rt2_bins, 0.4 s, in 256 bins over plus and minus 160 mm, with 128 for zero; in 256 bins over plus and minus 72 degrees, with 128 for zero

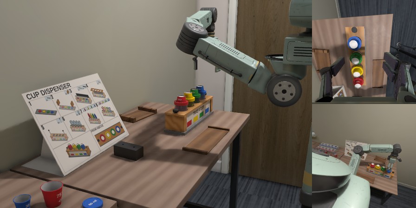R 601 -331 246, 0 0 -100, -100 9 0, 99. Base. Camera 125 1189 507, 42 -87 -26, -90 -44 -1

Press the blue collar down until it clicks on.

1 128 128 128 128 128 128 44 128 128 128
